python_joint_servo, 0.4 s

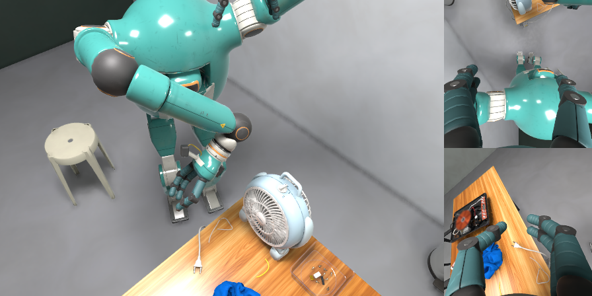R joints 138 25 -116 91 95 -100 -88, 517 -114 910, 26 -74 -62, -94 -3 -35, 33, tips 0 -28 146, 12 23 147, -12 23 147. L joints 164 73 -75 109 -33 111 -4, 269 142 1230, 0 0 -100, 0 -100 0, 126, tips 0 75 145, 12 -74 147, -12 -74 147. Torso joints 396. Camera 954 -140 1624, -61 20 -77, 31 95 0
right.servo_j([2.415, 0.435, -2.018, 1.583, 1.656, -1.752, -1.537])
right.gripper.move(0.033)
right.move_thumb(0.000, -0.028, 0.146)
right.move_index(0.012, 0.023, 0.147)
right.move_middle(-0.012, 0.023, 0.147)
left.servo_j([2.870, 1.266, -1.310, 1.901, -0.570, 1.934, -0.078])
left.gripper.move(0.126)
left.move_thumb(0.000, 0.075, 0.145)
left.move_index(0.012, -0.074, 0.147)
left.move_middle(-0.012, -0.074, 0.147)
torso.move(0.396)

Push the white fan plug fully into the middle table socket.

right.servo_j([2.358, 0.271, -2.145, 1.596, 1.455, -1.703, -1.748])
right.gripper.move(0.029)
right.move_thumb(0.000, -0.024, 0.146)
left.servo_j([2.873, 1.264, -1.308, 1.897, -0.568, 1.937, -0.077])
torso.move(0.395)
